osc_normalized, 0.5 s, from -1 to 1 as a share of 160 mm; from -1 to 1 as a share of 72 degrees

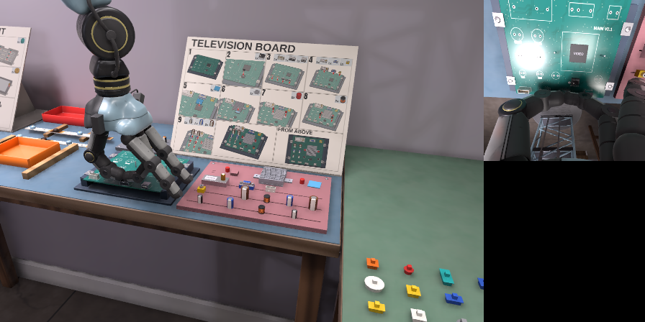R 563 -104 28, 0 0 -100, -8 -100 0, 0, tips 0 -11 157, 30 117 164, 0 7 159, -30 120 161. Camera -27 -426 379, 89 14 -43, 16 -99 2

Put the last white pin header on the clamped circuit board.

[0.024, -0.117, 0.116, 0.001, -0.002, 0.167, 0.90, 0.000, -0.115, 0.043, 0.000, 0.027, -0.024, 0.000, 0.160, 0.063, 0.000, 0.032, -0.026]
